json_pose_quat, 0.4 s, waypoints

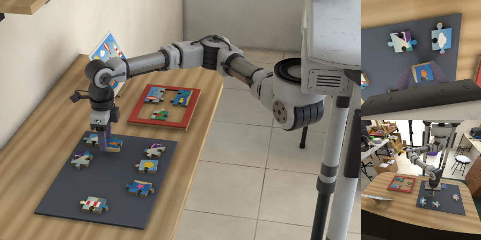R 774 -48 60, 1 0 -100, 4 -100 0, 48. Base. Camera 312 1278 1030, 15 -83 -54, -99 -17 -2
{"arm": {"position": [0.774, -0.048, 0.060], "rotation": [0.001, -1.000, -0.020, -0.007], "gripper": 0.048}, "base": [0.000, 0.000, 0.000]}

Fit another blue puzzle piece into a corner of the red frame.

{"arm": {"position": [0.707, -0.128, 0.065], "rotation": [0.007, -0.940, -0.342, -0.006], "gripper": 0.038}}
